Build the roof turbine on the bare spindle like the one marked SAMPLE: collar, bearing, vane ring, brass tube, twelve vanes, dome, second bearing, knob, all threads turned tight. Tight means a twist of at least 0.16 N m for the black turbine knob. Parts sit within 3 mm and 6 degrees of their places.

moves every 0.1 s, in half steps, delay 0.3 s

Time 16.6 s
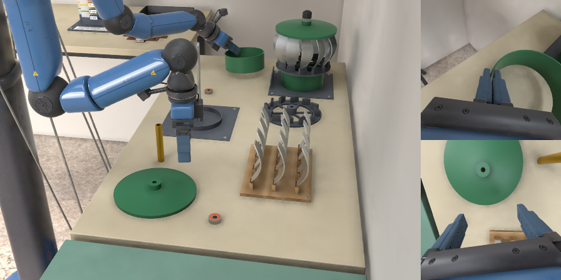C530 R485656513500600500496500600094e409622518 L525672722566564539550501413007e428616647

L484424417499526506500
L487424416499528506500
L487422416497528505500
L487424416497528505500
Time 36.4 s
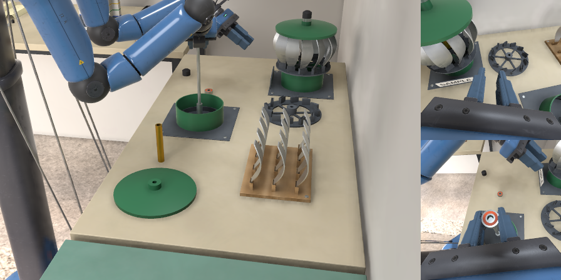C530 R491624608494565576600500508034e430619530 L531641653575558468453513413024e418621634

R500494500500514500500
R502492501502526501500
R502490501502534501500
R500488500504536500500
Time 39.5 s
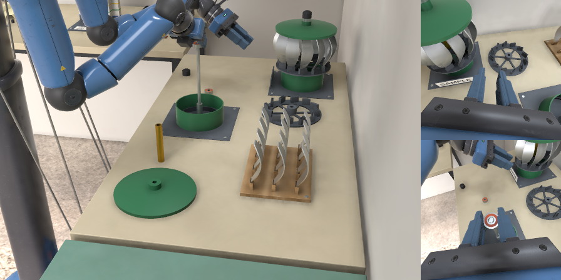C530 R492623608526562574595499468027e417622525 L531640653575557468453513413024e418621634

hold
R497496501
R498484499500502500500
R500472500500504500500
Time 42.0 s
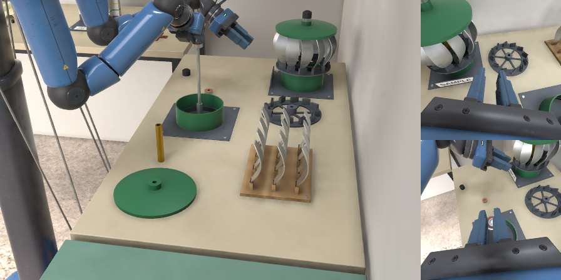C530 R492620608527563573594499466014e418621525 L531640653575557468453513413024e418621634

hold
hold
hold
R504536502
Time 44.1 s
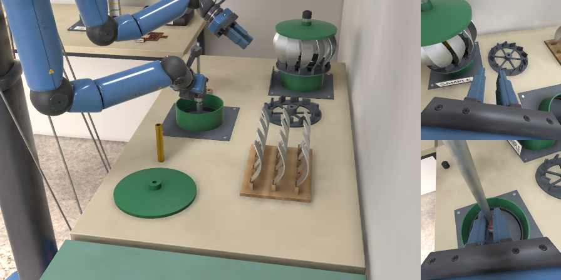C530 R492662608528561574594499465014e410622520 L531640653575557468453513413024e418621634

R495530496
R495524496
R495510496
R495500496
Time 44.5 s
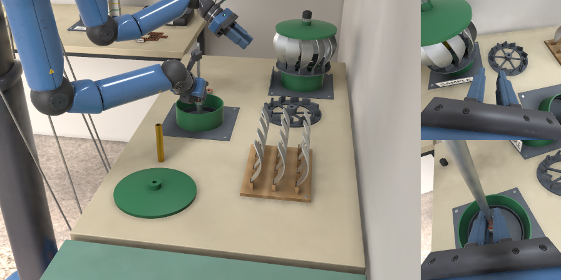C530 R492665608528561574594499465014e411622520 L531640653575557468453513413024e418621634

R495502496
R496508494
R496518494
R495530496
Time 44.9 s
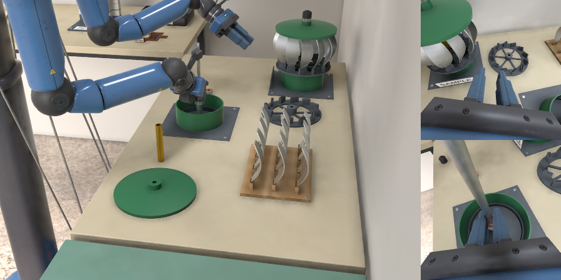C530 R492665608526564572594500466014e410622520 L531641653575558468453513413024e418621634

R495536496
R495538496
R497538496
hold
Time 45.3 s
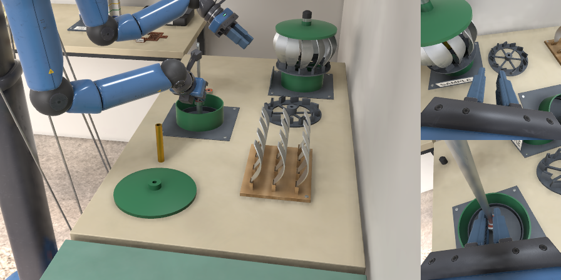C530 R492665607528562573594499465014e410622520 L531640653575557468453513413024e418621634

R495538497
hold
R493536497
R493518497
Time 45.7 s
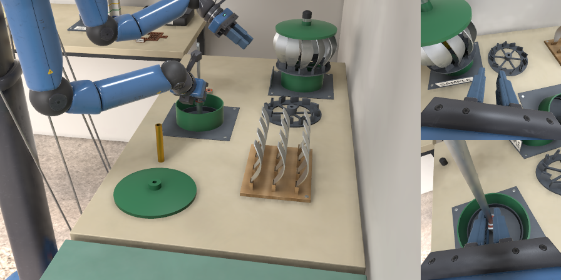C530 R492665607528561574594499465014e410622520 L531640653575557468453513413024e418621634

R495500497493498506510
R499496497
R501496498497500501500
hold
hold
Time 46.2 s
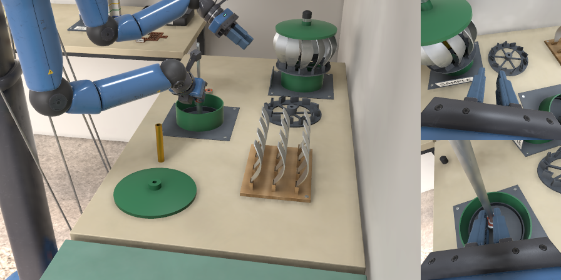C530 R491665607526563573594500466014e410622520 L531641653575557468453513413024e418621634

hold
L501504498500500500522
R500494496 L509510491499500502500
R498486490 L518516480
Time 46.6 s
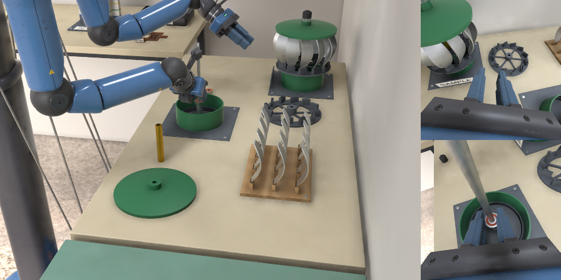C530 R491665607526564572594500466024e410622520 L531640653575558468453513413024e418621634

R492476481 L533526463498498504500
R486466469500502500500 L548538445496498505500
R478460448500508500500 L556546433495498506500
R470456428498514499500 L560552429497498507500
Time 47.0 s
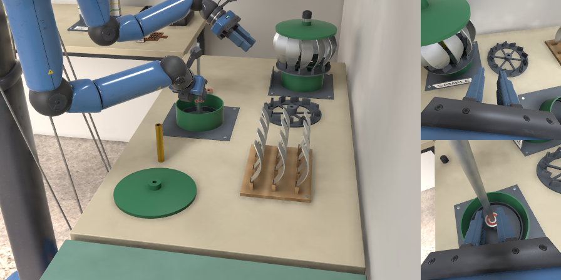C530 R491663606526564572594500466024e409622519 L533642652575558468453512413026e419621634

R463458414497518501500 L563552428497498507500
R460460408499522502500 L563552428497496507500
R458462407500522500500 L563552428497496507500
R457462404500522500500 L560554429497498507500
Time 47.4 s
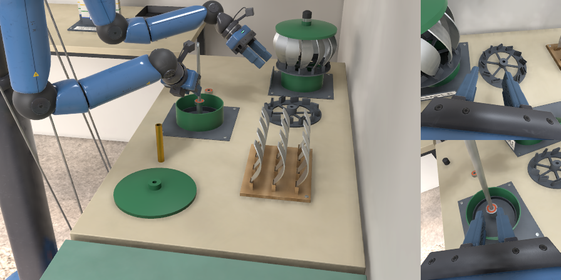C530 R487654595530565570592500460024e400622514 L546652638573560467454507412046e427619633

R459460405500524500500 L550554442497498507500
R460462408500524500500 L538552458
R461466415501520498500 L519538478499498502500
R466470426501518498500 L505524494
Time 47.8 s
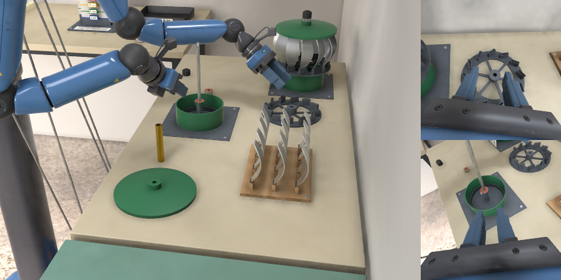C530 R478645574541565564584500446024e380617507 L560664622570563466455502411046e441614631

R476478447500514500500
R486486469500508500500 L499502502
R493494486
hold
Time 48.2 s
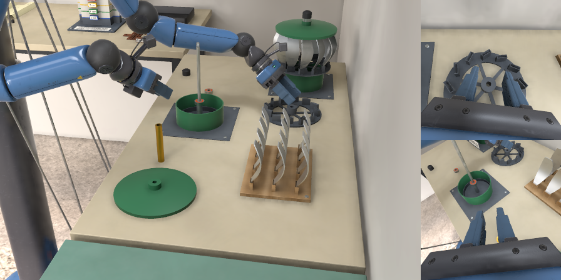C530 R470638555551564557575500433024e361609514 L565673616569565467456500410046e449610630

R501502498
hold
L500500500
L500506500
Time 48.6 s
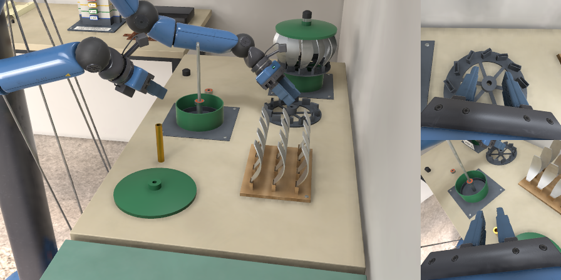C530 R468636551553564555572500431024e357607519 L565673617569564467456500410046e449610630

L501514498
L501526498
L501532498
L498528499
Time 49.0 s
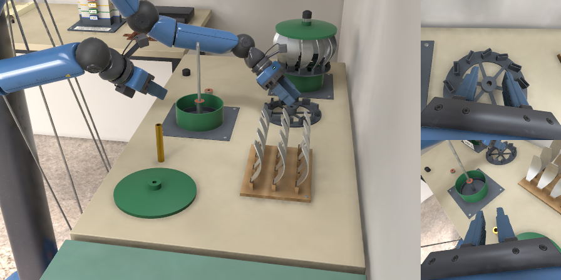C530 R468636550553564555572500431024e358607519 L565674616569564467456500410046e450610630

L500518500
hold
hold
L498500499
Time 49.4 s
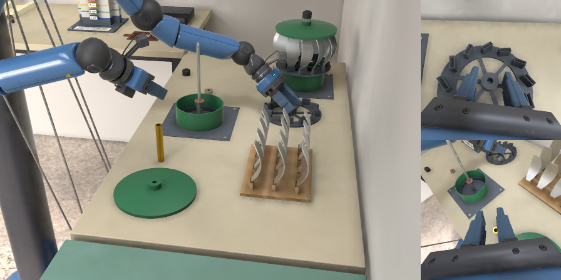C530 R468636550553564555572500431024e357607519 L566680616569564466456500410046e453608630

L498500499500500500460
L500500500500500500460
L500500500500500500460
L500500500500500500460
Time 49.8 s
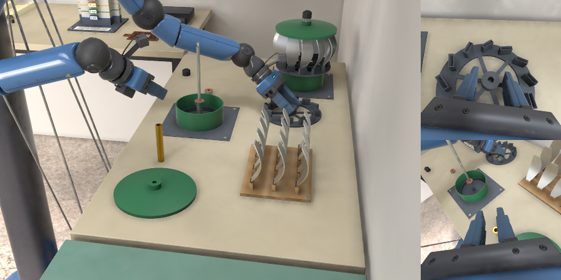C530 R468636551553564555572500431024e357607519 L565681616569564467456500410046e454607630

L500500500500500500469
hold
L500496500
R501500498 L500488500
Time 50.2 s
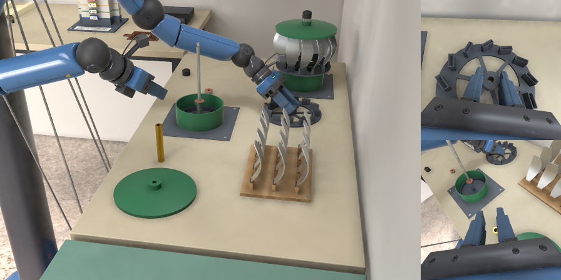C530 R468636550553564555572500431024e358607519 L566681616569564467456500410031e454607630

R501500498500502500500 L498472499498502499500
L492454498
L475434497500506500500
L452418493502512501500
L440408491500516500500
